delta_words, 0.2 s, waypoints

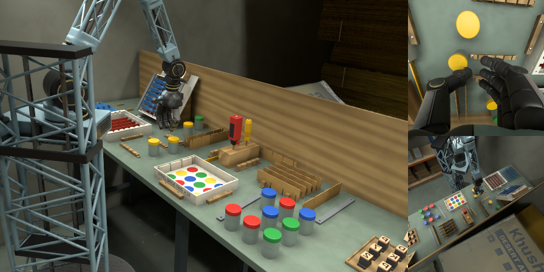R -132 549 1503, -6 100 6, -65 -9 76, 16, tips 0 -21 176, 30 18 178, 0 18 178, -30 19 178. Base. Camera 672, 2 37 93, 100 -6 0

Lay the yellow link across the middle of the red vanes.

R right 80 near 60 cw 1 close 1t500499500i500501500m500501500r500500500 B501500500
